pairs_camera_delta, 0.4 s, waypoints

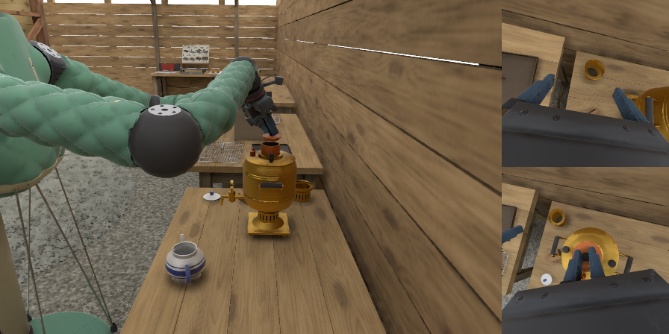R 68 -116 1107, 43 74 51, 45 32 -84, 14. L 87 -133 1410, 63 74 24, -5 35 -94, 110. Base. Camera 628, 1 -94 -35

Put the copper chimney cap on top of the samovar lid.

R: position x=-2 y=+5 z=+3 grip=-14 | L: position x=+0 y=+0 z=-1 | base forward=+0 left=+0 turn_left=+0.0
